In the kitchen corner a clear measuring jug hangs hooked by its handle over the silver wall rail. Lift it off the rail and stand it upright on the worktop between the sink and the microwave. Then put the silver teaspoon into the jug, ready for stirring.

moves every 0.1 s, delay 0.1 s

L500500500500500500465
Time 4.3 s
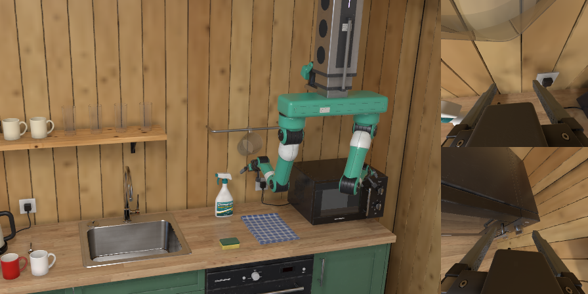C518 R712772933540554574580440501080e658740834 L546780977475554580595500530080e580754870

L500497493502500500500
L500492482506500501500
L500486466512500502500
L499479454517501503500
L498472448520501504500
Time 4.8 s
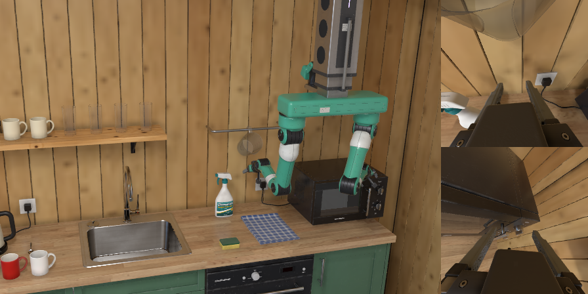C518 R712772933540554574580440501080e659740834 L546776968474544586596498529045e583757858

L498466447522501505500
L497461451523501505500
L495458456524501505500
L493453463524500505500
L491450469524500505500
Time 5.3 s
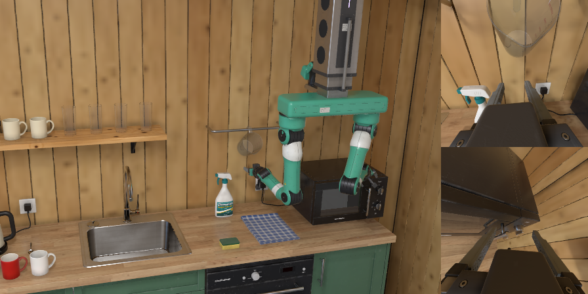C518 R712772933540554574580440501080e659740834 L545760948474513596596496526045e594757837

L490447475523500504500
L489445481523500504500
L491449487520500504500
L493459492516500504500
L495472496511500503500
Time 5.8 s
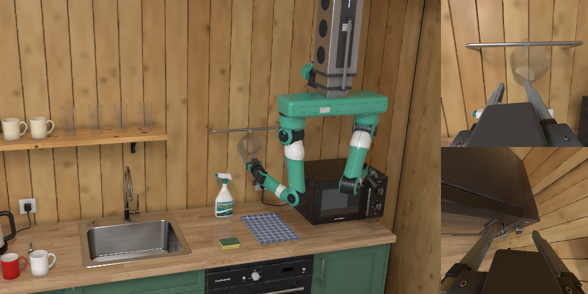C518 R712772933540554574580440501080e658740834 L542739940475482595597494525045e598757835

L497485499
L499494500503500500500
hold
hold
L499500502
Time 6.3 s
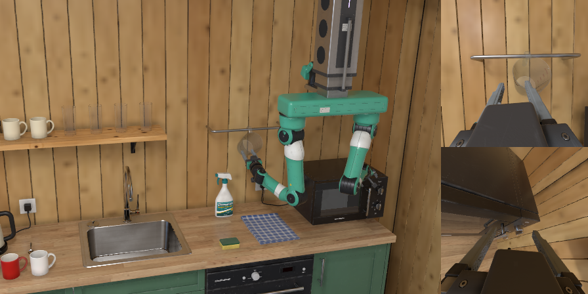C518 R712772933540554574580440501080e658740834 L541735939475477594597494524045e597757836

L497498511
L494495523
L491491536499500500500
L489489545
L488488546
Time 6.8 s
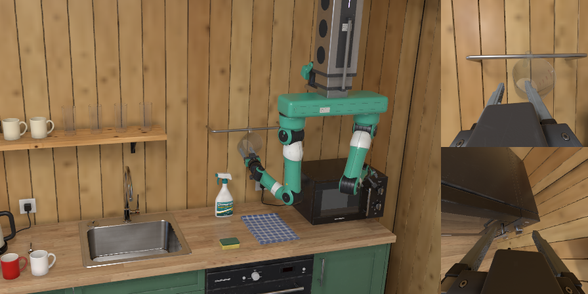C518 R712772933540554574580440501080e658740834 L538733950475477594597494524045e590758843

L488490544
L490492536
L492494529
L495496518
hold
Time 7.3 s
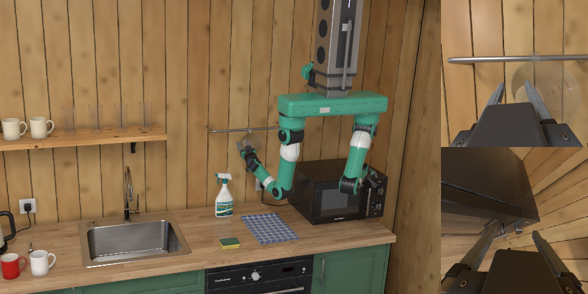C518 R712772933540554574580440501080e658740834 L534729965475477594597494524045e581758856

hold
L500501500500500499460
L500501500500500499460
L500501500500500500460
L500500500500500500460
